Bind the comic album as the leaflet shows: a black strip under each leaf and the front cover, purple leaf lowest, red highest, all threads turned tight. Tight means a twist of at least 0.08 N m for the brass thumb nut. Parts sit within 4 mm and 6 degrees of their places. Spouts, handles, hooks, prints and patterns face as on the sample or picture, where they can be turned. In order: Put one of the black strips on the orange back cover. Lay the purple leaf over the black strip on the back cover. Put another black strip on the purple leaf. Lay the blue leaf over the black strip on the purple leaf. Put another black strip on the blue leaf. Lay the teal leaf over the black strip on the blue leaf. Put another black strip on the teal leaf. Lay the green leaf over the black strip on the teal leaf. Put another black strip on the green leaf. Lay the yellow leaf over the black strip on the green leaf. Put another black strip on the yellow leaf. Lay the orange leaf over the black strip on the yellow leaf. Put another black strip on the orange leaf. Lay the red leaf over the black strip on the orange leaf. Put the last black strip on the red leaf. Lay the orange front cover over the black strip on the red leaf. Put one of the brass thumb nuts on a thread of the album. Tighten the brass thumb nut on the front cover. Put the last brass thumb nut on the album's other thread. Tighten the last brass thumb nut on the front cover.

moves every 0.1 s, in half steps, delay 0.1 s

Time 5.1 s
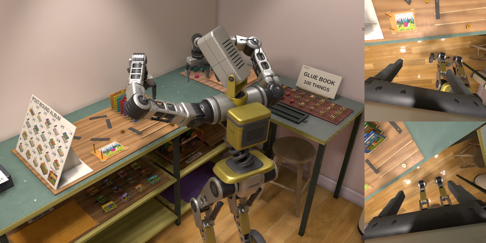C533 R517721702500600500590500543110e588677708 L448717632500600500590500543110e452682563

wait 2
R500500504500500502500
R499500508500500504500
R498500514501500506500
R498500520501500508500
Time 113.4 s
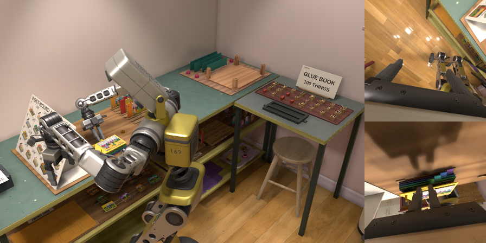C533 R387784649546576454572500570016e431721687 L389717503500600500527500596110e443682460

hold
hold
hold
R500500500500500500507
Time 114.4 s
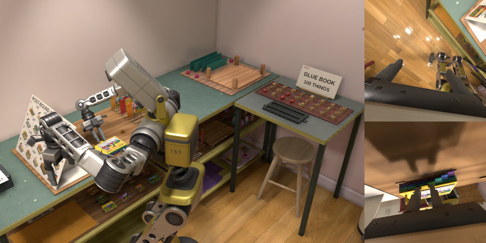C533 R387785649546576454572499570023e430721686 L389717503500600500527500596110e443682460

R491472511500502500506
R488466521502510500500
R484468530504518498500
R485482539504528498500
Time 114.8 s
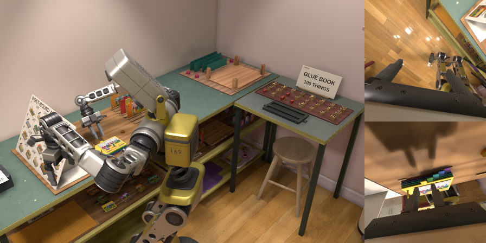C533 R385780653543577452575499566029e430719687 L389717503500600500527500596110e443682460

R487498543504534498500
R487506545506538499500
R485506545506538499500
R487506545506538499500
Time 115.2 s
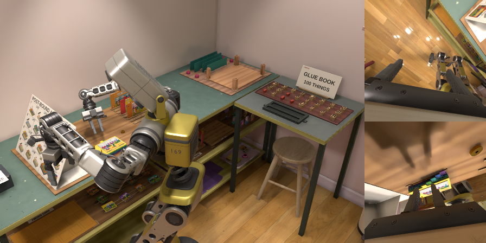C533 R382779662531578446589496545029e434718690 L389717503500600500527500596110e443682460

R487506547506538499500
R487506547506538499500
R487506545506536499500
R487506545508536499500e517492514
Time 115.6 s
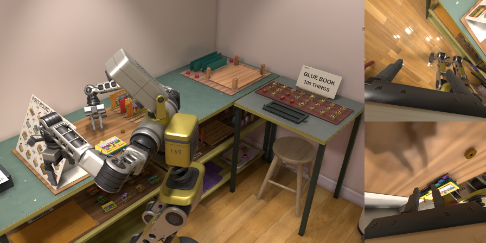C533 R379780672516580443598493518029e439719694 L389717503500600500527500596110e443682460

R487506547508538499500e519488512
R487504547506538499500e517496512
R486504549506538499500
R486508549506538499500
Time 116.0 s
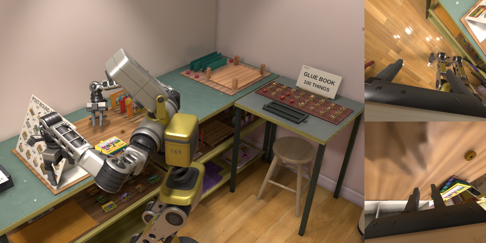C533 R376781682501583444599492489029e443717697 L389717503500600500527500596110e443682460

R486506549506538499500
R486506549506538499500
R486506549508538499500
R486506549508538499500
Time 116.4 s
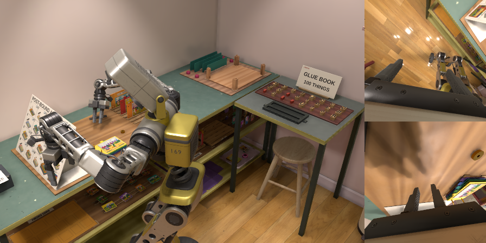C533 R373783693486586450592492461029e447717699 L389717503500600500527500596110e443682460

R486506549506536499500
R488506549506536499500
R488506551506538499500
R488504551506538499500
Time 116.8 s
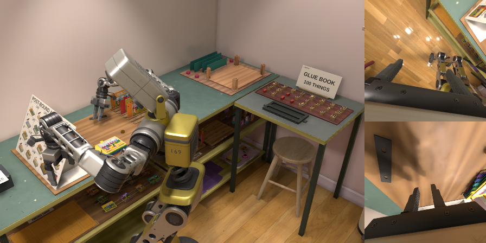C533 R370784703475588460577493437029e449717700 L389717503500600500527500596110e443682460

R488504551506538499500
R488506551508538499500
R488506551508538499500
R490504551506538499500
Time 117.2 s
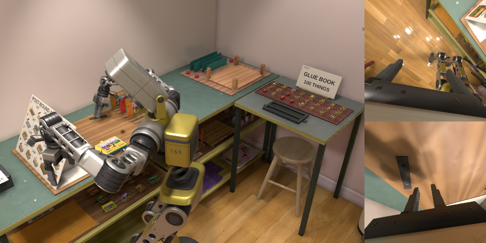C533 R368785714466590473556497417029e450717701 L389717503500600500527500596110e443682460

R491504547506536499500
R492504537506528499500
R495502528504518498500
R496500514502510500500e492494497 Le500500500
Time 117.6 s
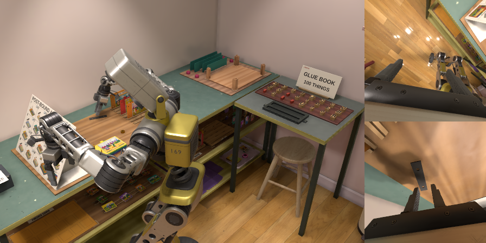C533 R366786724462591485535500406029e449717700 L389717503500600500527500596110e443682460

R500502504
hold
hold
hold
R500514500
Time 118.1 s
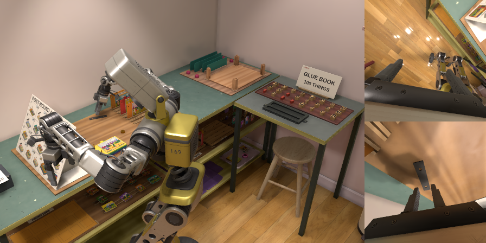C533 R365786725461591487532500405029e448716700 L389717503500600500527500596110e443682460

R500528500
R500536500
R498532500
R498520500
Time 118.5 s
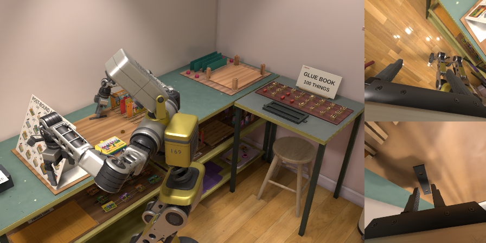C533 R366791725461591487533500405029e447719699 L389717503500600500527500596110e443682460

hold
hold
hold
R500502500500500498487
hold
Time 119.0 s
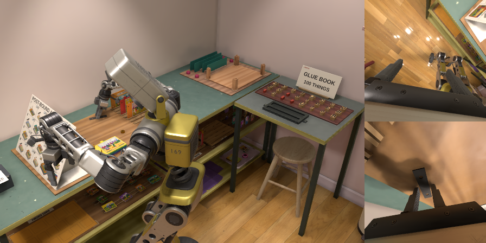C533 R365793725461591487533500405029e447720699 L389717503500600500527500596110e443682460

hold
hold
hold
R500502500500500500493
R500502500500500500504
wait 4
R500486500
R501472494498496500500
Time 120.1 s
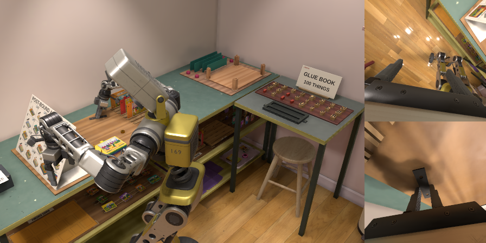C533 R365793725462591487532500405022e446720698 L389717503500600500527500596110e443682460

R505464478500488500500
R509466461500478500500
R510472445500468500500
R511482437498464500500
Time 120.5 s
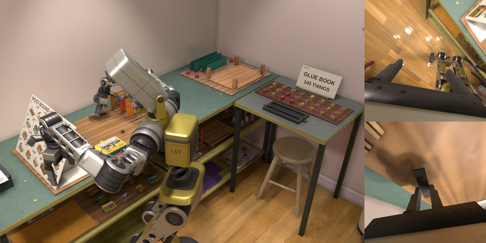C533 R366787720463592484541500409022e450716700 L389717503500600500527500596110e443682460

R512486433498462500500
R512486433500462500500
R514484433500460500500
R516486433498462500500e508486501
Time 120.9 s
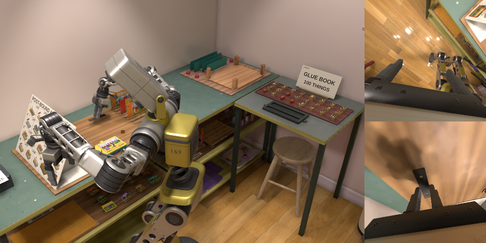C533 R369783706469592474564500423022e453713702 L389717503500600500527500596110e443682460

R514486433498462500500
R514486433500462500500
R514486433500462500500
R514486435500462500500
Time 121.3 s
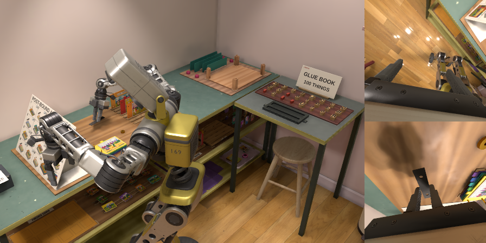C533 R372780692478591466583500445022e454711702 L389717503500600500527500596110e443682460

R516488435498460500500
R516490435498462500500
R516490435500462500500
R514490435500462500500
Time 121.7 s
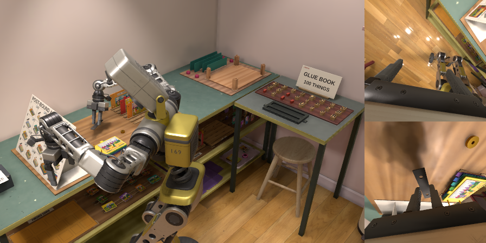C533 R376778678488591461596500471022e452710701 L389717503500600500527500596110e443682460

R513492437500462500500e479490490
R515494437500462500500e475488487
R516494435500462500500
R515494437498462500500
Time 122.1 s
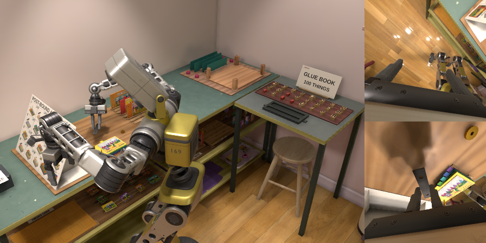C533 R379776664500591460600500500022e448708699 L389717503500600500527500596110e443682460

R515494437498462500500
R515496437500462500500
R513496437500462500500
R513496439500462500500
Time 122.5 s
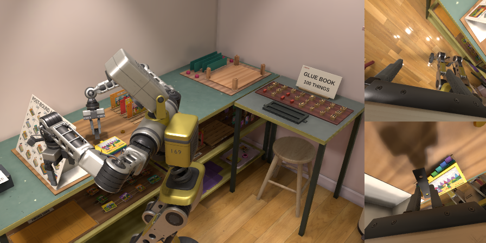C533 R382775650511591461596500528022e442708696 L389717503500600500527500596110e443682460

R515496439500462500500
R515496439500462500500
R515500441500464500500e461494467
R512506445500466500500e463498468
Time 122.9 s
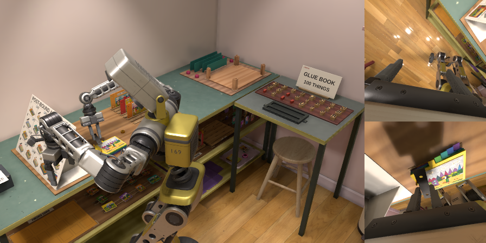C533 R385774637522591466584500554022e435707690 L389717503500600500527500596110e443682460

R509514461500476500500e474504477
R505520478498486500500e482508484
R501514490498494500500e493506493
hold
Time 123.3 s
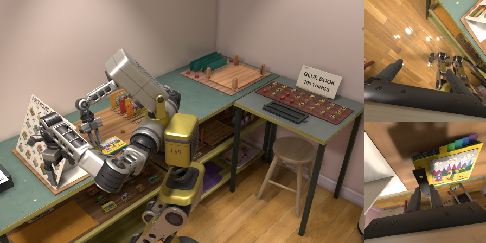C533 R387776628528591471572500569022e429708685 L389717503500600500527500596110e443682460

R500500500
hold
hold
R500506502500500498500
R500512502
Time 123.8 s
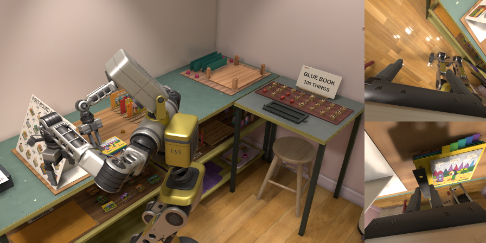C533 R387777627528591470572500570022e429708685 L389717503500600500527500596110e443682460

R500520500498500498500
R500524500
R500528500
R500524500
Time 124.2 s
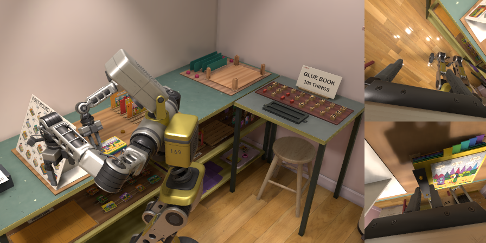C533 R388781628530591470572500570022e428710684 L389717503500600500527500596110e443682460

R500516500
hold
hold
hold
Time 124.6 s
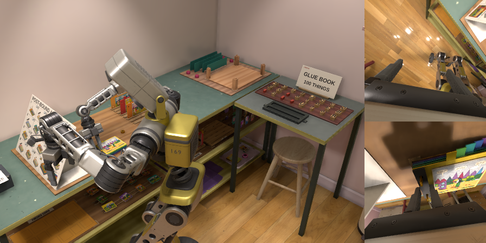C533 R388785628530591470572500570022e427712684 L389717503500600500527500596110e443682460

R500498500500500500510
R500498500500500500508
hold
hold
hold
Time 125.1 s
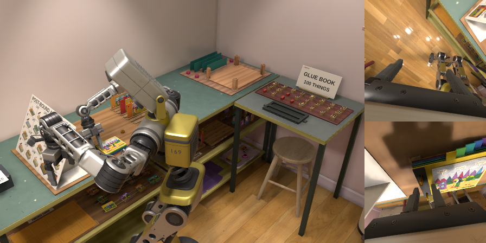C533 R388784628530591470572500570030e427712684 L389717503500600500527500596110e443682460

hold
R500486500
R500470502
R503458508504500502500
R508456521507500507504
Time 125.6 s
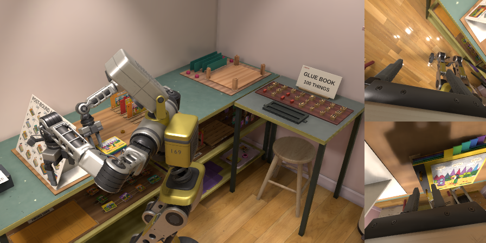C533 R387780628529591470572500570030e428711684 L389717503500600500527500596110e443682460

R519460548513500514500
R528470576520500518500e563458546
R533478594526500523500e573460547
R537480599527500525500
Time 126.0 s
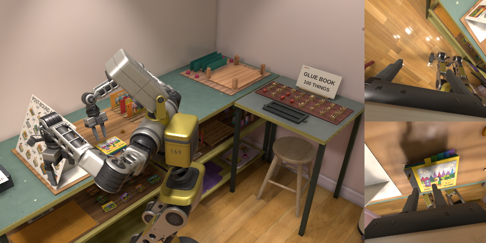C533 R392772640518596481572500570034e437703691 L389717503500600500527500596110e443682460

R539480601529500528500
R537480601529500528500
R537480601529500526500
R537480601527500525500
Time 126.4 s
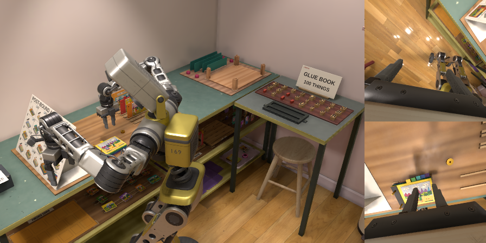C533 R400768662498600502572501570034e457700701 L389717503500600500527500596110e443682460

R536480603529500526500
R536478603529500526500
R537476601529500526500
R537476601529500526500
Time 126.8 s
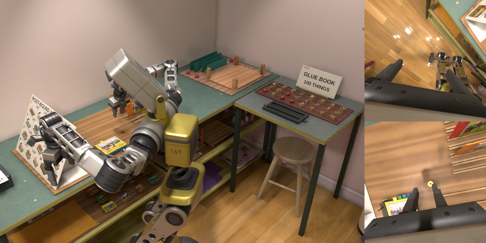C533 R408763684478595522571500570034e480706707 L389717503500600500527500596110e443682460

R537480601529500528500
R537482601529502528500e608574472
R539486599529502526500e603580462
R535492595527500525500
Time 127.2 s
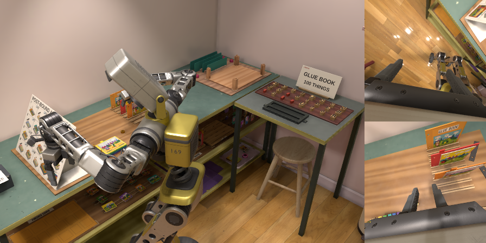C533 R415759706460582541572500570034e504720704 L389717503500600500527500596110e443682460

R534502588525500525500
R531506578524500523500
R524508557518500516500e545532461
R514510536513502510500e525520477
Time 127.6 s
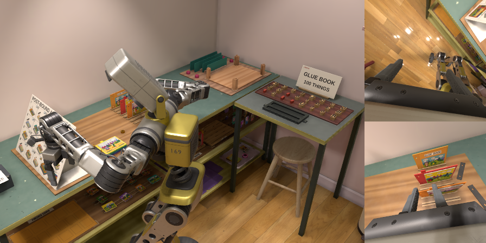C533 R422759724447565554571500570034e522733694 L389717503500600500527500596110e443682460

Re509510491
R502502504502500502500
hold
hold
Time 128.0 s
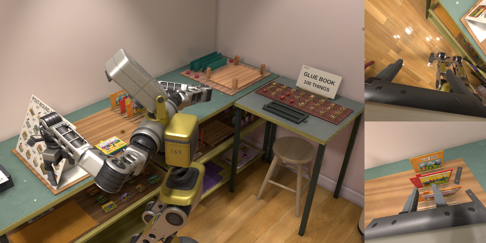C533 R424760727445561557571500570034e525736690 L389717503500600500527500596110e443682460

R500514500
R498526500498502498500
R498532500
R500528500498500500500
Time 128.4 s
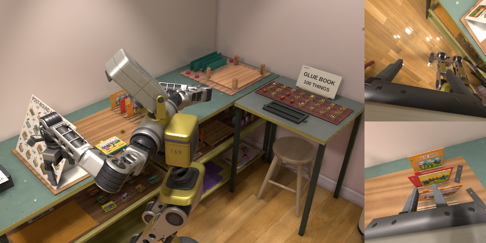C533 R423764727446562557572500569034e525736690 L389717503500600500527500596110e443682460

R500518500
R500506500
hold
hold
R500500500500500500480
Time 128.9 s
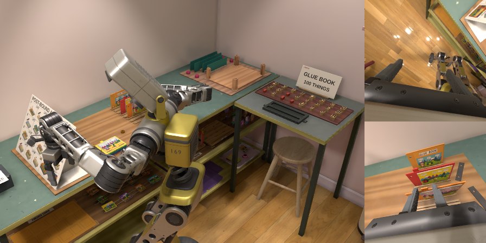C533 R423767727445562556572500569034e525736690 L389717503500600500527500596110e443682460

hold
hold
hold
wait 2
R500484500e498504500
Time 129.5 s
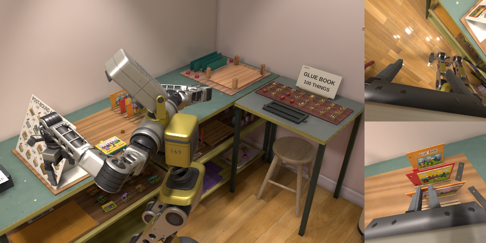C533 R423767727445562556572500569016e525736690 L389717503500600500527500596110e443682460

R500470498e496502502
R495462489496500496500e486492513
R490464481489500489500e473482525
R484478466482500484500
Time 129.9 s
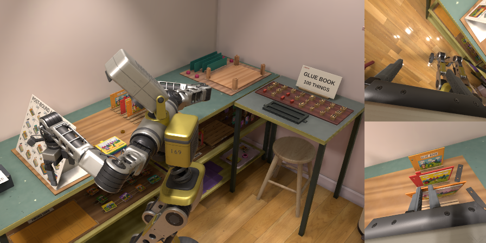C533 R423761726447565555572500569016e524736691 L389717503500600500527500596110e443682460

R479498453476500477500
R478506445473500475500
R476508445473500473500
R476506443473500475500
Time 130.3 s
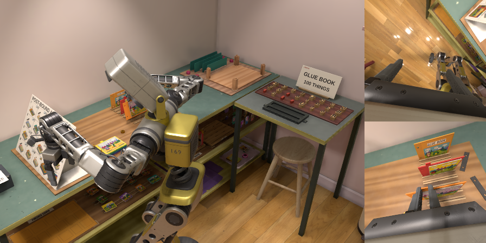C533 R419760716459581542572500569016e514727700 L389717503500600500527500596110e443682460

R478506443473500475500
R478506445473500475500
R478504445473500475500
R478504443473500475500
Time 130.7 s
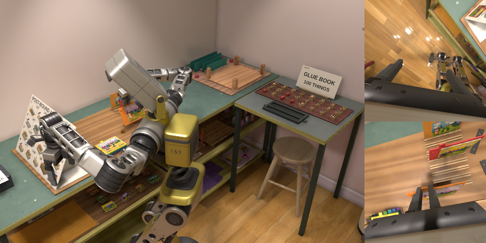C533 R414761704477594524572500569016e499717706 L389717503500600500527500596110e443682460

R479504441471500472500
R475506441471500472500e427454502
R473506440473500475500e424456495
R471506438473500475500e423464491
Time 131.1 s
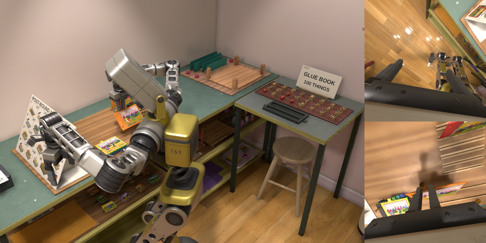C533 R409762691497600504572500569016e483707707 L389717503500600500527500596110e443682460

R469510434473500475500e419474487
R466512430473498475500
R464514427473500475500
R458518425473500475500
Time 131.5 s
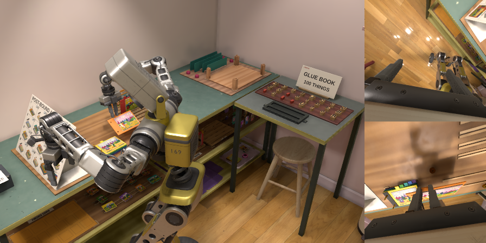C533 R402764676516597484572499569016e465701704 L389717503500600500527500596110e443682460

R455520422473500475500
R451524418471500474500
R449528418472500477500e405532449
R452532424476500479500e412534444
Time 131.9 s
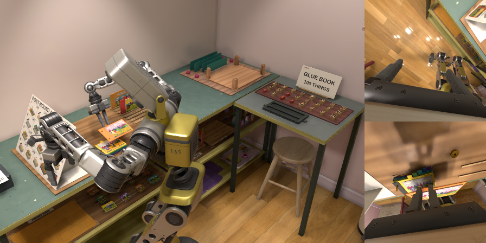C533 R392769659535587464572500569016e444704696 L389717503500600500527500596110e443682460

R459532437480500482500
R473530459487500488500
R484526478493502495500
R495516491
